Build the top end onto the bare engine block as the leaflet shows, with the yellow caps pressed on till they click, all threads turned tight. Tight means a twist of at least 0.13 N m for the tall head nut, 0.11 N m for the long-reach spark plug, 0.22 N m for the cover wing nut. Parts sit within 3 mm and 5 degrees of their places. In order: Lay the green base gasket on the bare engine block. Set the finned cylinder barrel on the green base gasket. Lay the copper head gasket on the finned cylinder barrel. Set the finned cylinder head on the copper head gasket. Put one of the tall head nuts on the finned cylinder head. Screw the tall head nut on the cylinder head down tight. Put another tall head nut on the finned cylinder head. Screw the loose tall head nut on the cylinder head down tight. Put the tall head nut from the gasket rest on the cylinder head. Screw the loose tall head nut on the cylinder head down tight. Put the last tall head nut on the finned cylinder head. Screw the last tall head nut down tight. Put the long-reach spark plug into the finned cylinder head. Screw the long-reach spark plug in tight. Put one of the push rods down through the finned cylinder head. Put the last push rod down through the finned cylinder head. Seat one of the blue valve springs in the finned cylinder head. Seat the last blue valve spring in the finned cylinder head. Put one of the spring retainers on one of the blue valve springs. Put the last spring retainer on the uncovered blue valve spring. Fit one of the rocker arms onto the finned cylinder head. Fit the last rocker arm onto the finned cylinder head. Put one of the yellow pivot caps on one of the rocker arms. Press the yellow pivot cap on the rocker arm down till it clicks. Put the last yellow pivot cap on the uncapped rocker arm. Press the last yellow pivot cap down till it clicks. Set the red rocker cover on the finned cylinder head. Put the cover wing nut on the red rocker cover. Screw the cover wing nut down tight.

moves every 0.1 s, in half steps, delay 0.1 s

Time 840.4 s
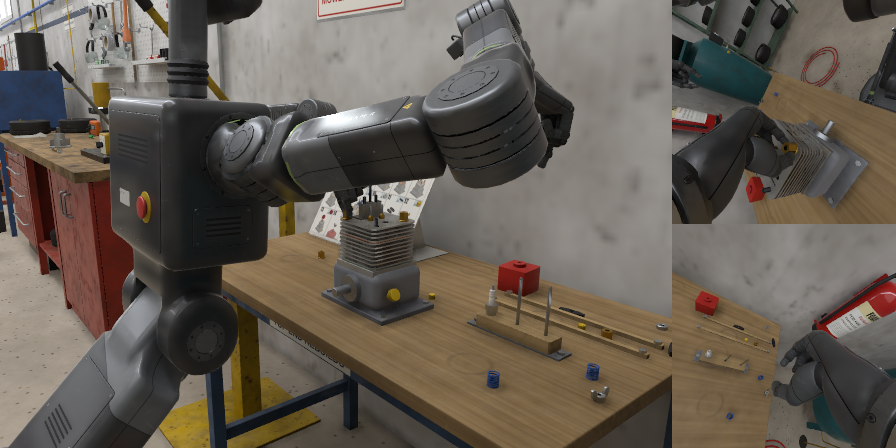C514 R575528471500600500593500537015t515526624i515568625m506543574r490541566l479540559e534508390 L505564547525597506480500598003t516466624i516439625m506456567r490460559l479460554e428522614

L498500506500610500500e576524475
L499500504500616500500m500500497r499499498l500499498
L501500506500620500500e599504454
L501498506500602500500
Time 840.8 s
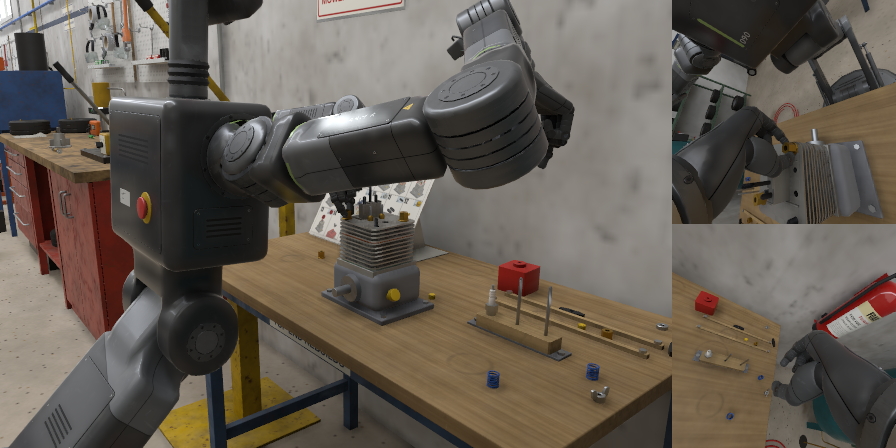C514 R575528471500600500593500537015t515526624i515568625m506543574r490541566l479540559e534508390 L505564547522597486555500584003t515466624i516439625m506456564r490459557l479459551e442527609

L499498504500558500500m500499499r500498499
L498498503503520500500
hold
hold
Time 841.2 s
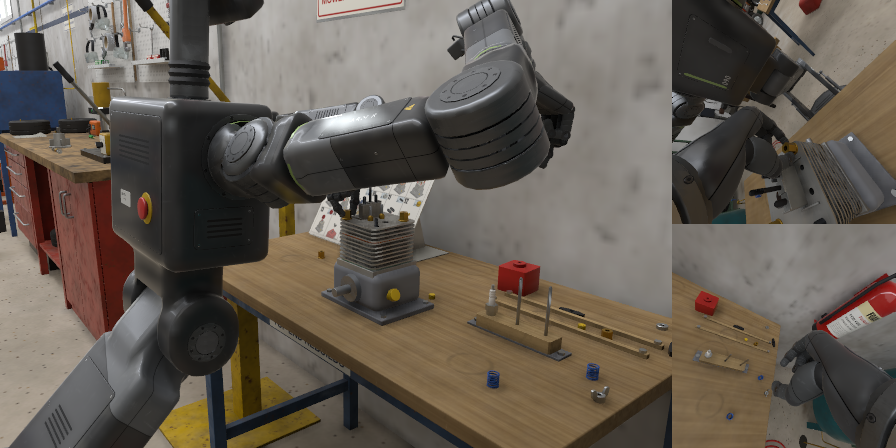C514 R575528471500600500593500537015t515526624i515568625m506543574r490541566l479540559e535508390 L505564547515597479581500558004t515466624i516439625m506455563r490457556l478459551e453527603

Lt501489497i502512496
L499496502500492500500t500496499i501505499
L497496500501452498500t500501500i500499500
L496498499501408498500t500501500e423494543
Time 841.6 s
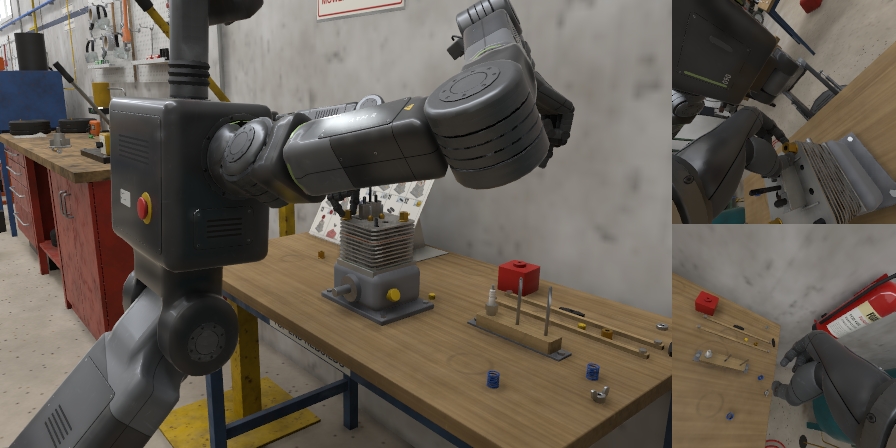C514 R575528471500600500593500537015t515526624i515568625m506543574r490541566l479540559e535508390 L505564547515597480579500562005t515466624i516438625m506455563r490457556l478459551e453527603

L494498498501382498500t500502500i500499500
L495498496500376500500t500503500i500499500
L496498495498384499500e412472531
L498496496500396497500i500499499e434452518
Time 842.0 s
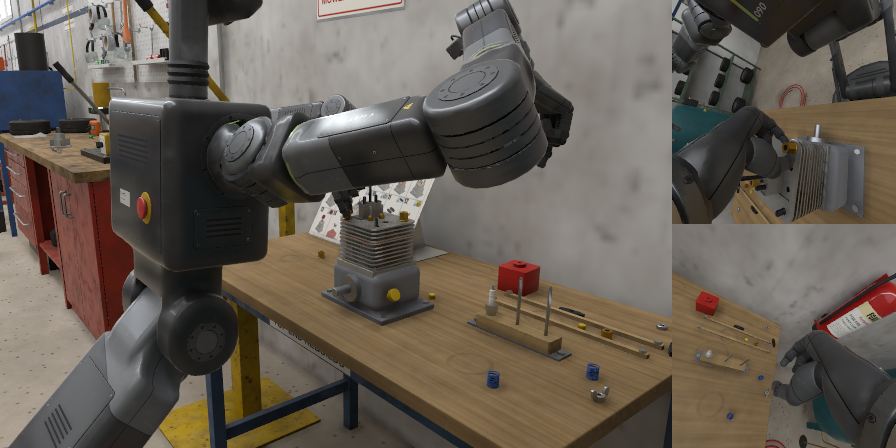C514 R575528471500600500593500537015t515526624i515568625m506543574r490541566l479540559e535508390 L505564547525597498511499599009t515469624i515436625m506455563r490457556l478459551e437526611

L498496496500406497500t501502500m500500501r500501501l500500501
L498498496498412499500t501502500i500499500m500501505r500502504l500500503
L500498497498418499500t500502501m500501506l500501503
L500498497498416499500t500496501i500502501m500501510r500502509l501502508e510490497
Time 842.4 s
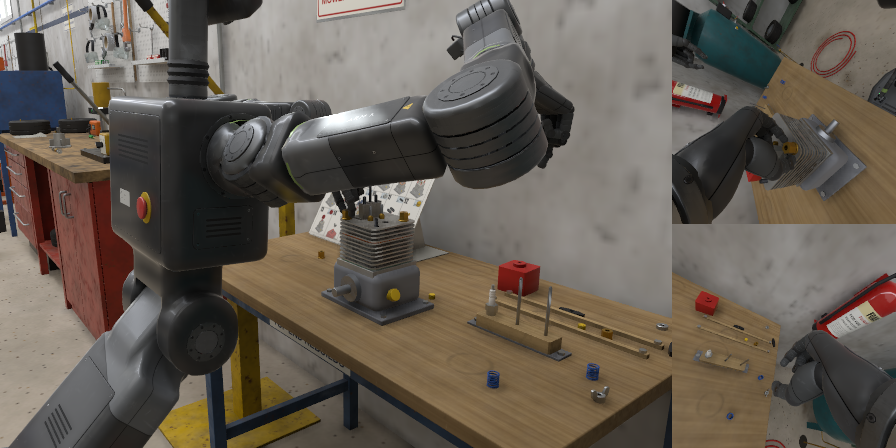C514 R575528471500600500593500537015t515526624i515568625m506543574r490541566l479540559e534508390 L505564547521597514449499586011t515471624i515434625m506456566r490459558l478459553e427517614

L500498497498414499500r500501507e535532494
L502498497500410497500i500504500e558554489
L503498500500432497500t500497499i500502499l500500501e556542485
L502498501t500493497i500506498m500500499r500500499l500500499
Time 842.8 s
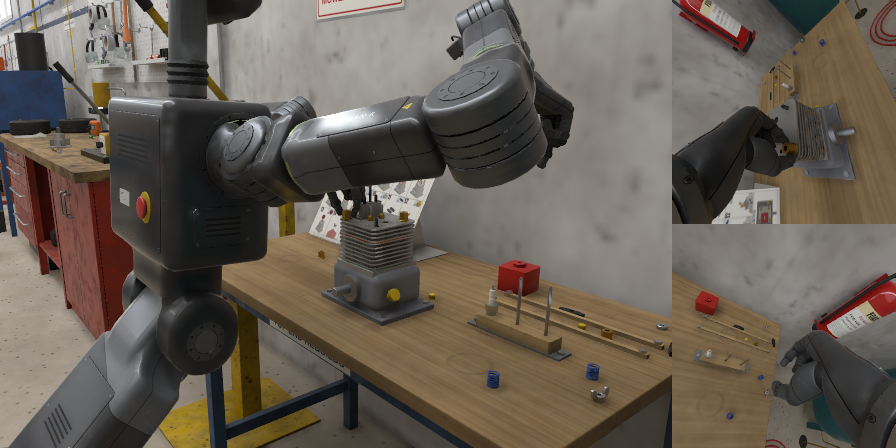C514 R575528471500600500593500537015t515526624i515568625m506543574r490541566l479540559e534508390 L505564547511597523410500543007t515468625i516437625m506457574r490460566l479461560e433520612

L499502502500518500500t501487496i501510497m500500497r500500497l500500497
L496500502502562501500t502482494i502514495e455492514
L495500504502588501500m500500497r500500497l501500497e444470515
L495498504500592500500m500500497r500500497
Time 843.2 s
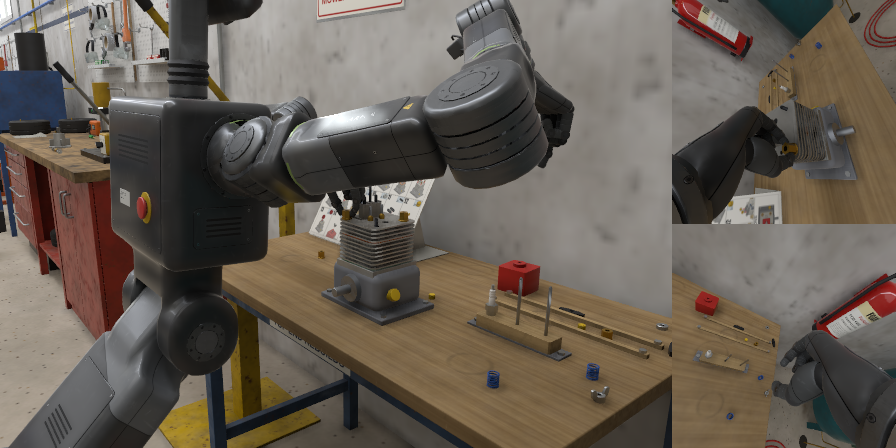C514 R575528471500600500593500537015t515526624i515568625m506543574r490541566l479540559e534508390 L505564547515597522420499560003t515467624i516440624m507457571r490460563l479461557e432523613

L498498503497586500500t501484495m500500497l501499498
L498498503497586500500i502514495m500500497r500500497l500499498
L496500505498592499500m500500497l500500498
L496500505500596500500m500500497r500499497l500500498
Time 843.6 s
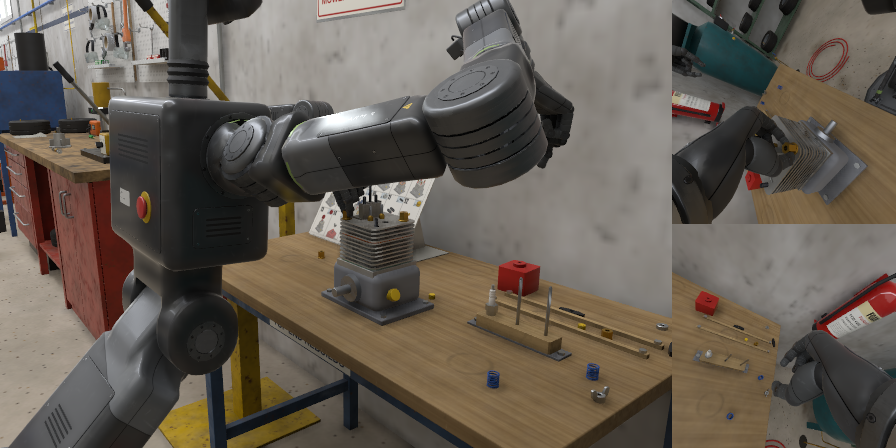C514 R575528471500600500593500537015t515526624i515568625m506543574r490541566l479540559e534508390 L505564547524597508469500595003t515466624i516439624m507456568r490460560l479460554e427522614

L499500504500606500500
L499498504500614500500t501485495m500500497r500499498l500499498e582516471
L499498504500620500500
L499500504500614500500
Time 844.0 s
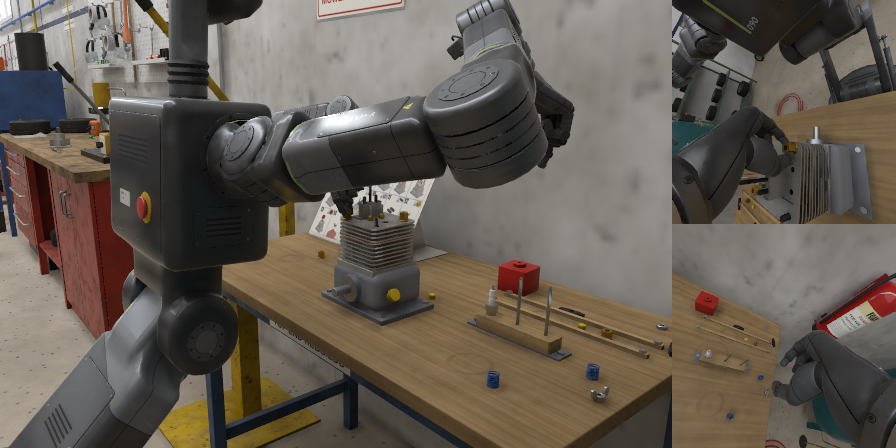C514 R575528471500600500593500537015t515526624i515568625m506543574r490541566l479540559e534508390 L505564547523597489542500591003t515466624i516439624m507456564r490459557l479459552e439528610

L499498504500578500500m500499499r499499499l500499499e564498465
L498498503
hold
L496498502501500498500r500498499
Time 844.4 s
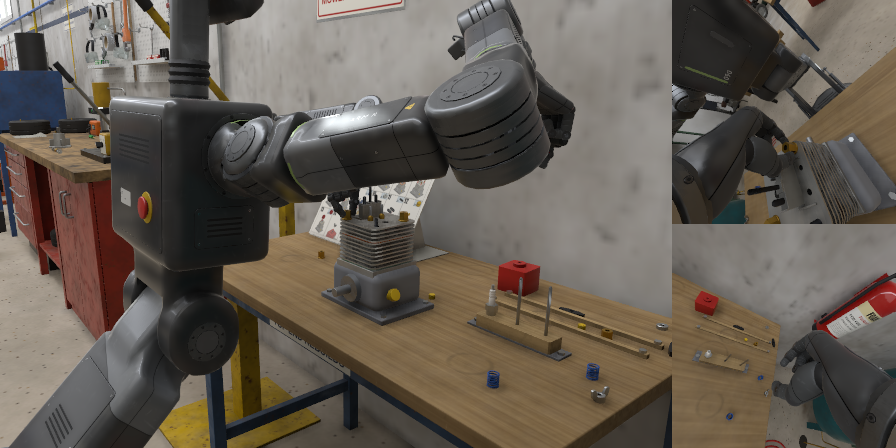C514 R575528471500600500593500537015t515526624i515568625m506543574r490541566l479540559e534508390 L505564547516597480578501563003t515465624i515439625m507455563r490458556l478458551e452528604

hold
hold
Lt500492498i501508498r500501500
L497496500500492500500t500499500i500501500
L496496499500458500500t500501500i500499500
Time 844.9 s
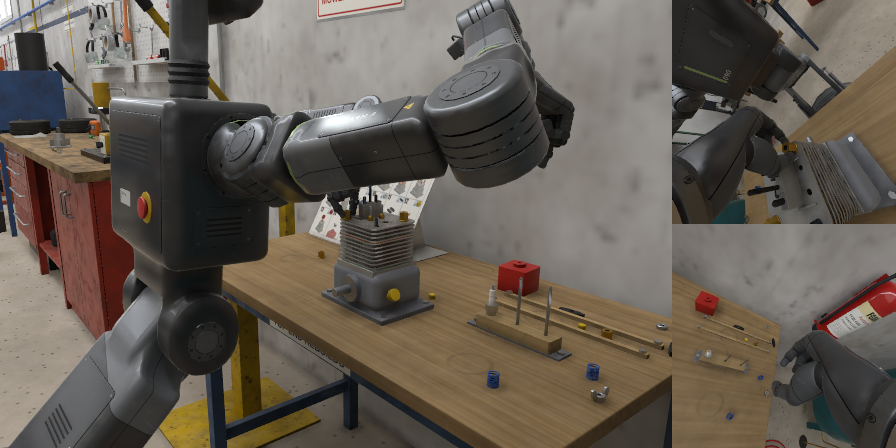C514 R575528471500600500593500537015t515526624i515568625m506543574r490541566l479540559e534508390 L505564547516597480578500563004t515466624i515439625m507455563r490457556l478458551e452528604

L496498499501422498500t500501500i500499500e436498535
L494498498501400498500t500502500i500498500
L495496496500394500500t500497500i500501500m499501511r500502510l501503509
L498496496498392499500t501490498i501509498m499501510r500502508l501502507e421478528
